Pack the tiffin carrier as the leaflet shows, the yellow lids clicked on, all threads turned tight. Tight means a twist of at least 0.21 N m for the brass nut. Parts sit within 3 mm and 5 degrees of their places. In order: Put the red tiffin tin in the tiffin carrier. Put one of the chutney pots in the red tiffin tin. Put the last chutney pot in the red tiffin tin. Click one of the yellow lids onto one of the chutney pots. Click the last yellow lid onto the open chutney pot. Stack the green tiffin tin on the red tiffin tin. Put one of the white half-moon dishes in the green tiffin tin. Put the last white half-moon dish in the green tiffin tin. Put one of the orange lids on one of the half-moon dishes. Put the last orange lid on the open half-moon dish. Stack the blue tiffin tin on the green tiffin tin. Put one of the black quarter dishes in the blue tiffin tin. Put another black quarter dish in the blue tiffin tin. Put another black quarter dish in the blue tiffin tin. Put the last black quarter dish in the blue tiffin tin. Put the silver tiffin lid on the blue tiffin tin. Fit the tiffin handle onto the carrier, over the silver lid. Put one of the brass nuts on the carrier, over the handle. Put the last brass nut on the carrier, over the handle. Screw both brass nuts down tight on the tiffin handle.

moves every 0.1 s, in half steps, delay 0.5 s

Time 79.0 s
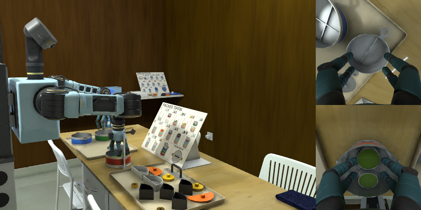C509 R454618596501600499550499414051t519468631i519535631m481536631r481464631e472543524 L418606703500600500542500591065t518541631i519460631m481459631r481541631e355535662

R499436497t500501500
R499404497e504448496 Le504504500
R499382497
R499368497
R502364496
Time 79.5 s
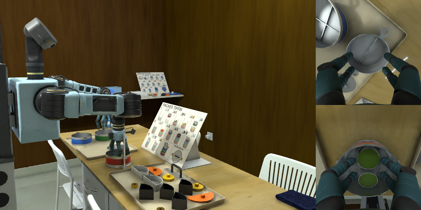C509 R454616596501600499551499414054t519465631i519534631m481535631r481465631e472542524 L418606703500600500542500591065t518541631i519460631m481459631r481541631e355535662

R505360494
R518366482500502500500
R537378467500504500500
R561406445501510498500
R580442428502518496500
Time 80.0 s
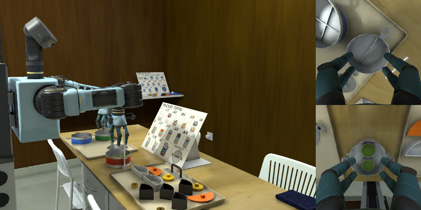C509 R454591596501600500551499414053t519465631i519534631m481535631r481465631e473530522 L418606703500600500542500591065t518541631i519460631m481459631r481541631e355535662

R595478418503524495500
R602510412501526494500
R603528411501524494500
R602536412501524494500
R602540412501522494500
